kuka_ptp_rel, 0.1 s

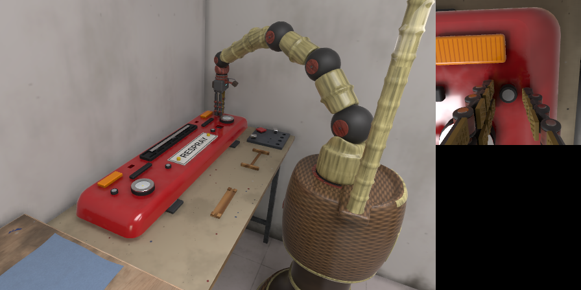R joints 31 44 18 55 0 63 -32, 685 -395 919, 0 0 -100, 1 -100 0, 37. Torso joints 192. Base. Camera 69 958 1471, 37 -81 -46, -90 -43 3

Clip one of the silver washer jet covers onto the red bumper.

PTP_REL {A1 -0.01, A2 -0.18, A3 -0.12, A4 0.00, A5 0.00, A6 0.28, A7 0.01}
